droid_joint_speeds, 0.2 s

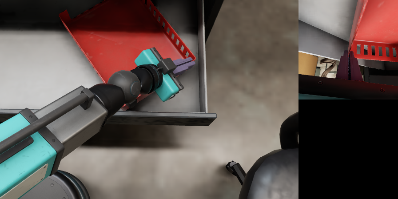R joints 43 60 95 -40 -11 49, 568 -532 67, 48 -62 -62, 81 58 5, 2. Torso joints 316. Camera 225 -411 869, 28 -1 -96, 2 -100 2

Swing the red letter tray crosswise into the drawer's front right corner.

[-0.07, -0.04, -0.036, -1.12, -0.27, 1.42, 1.00, 0.000]
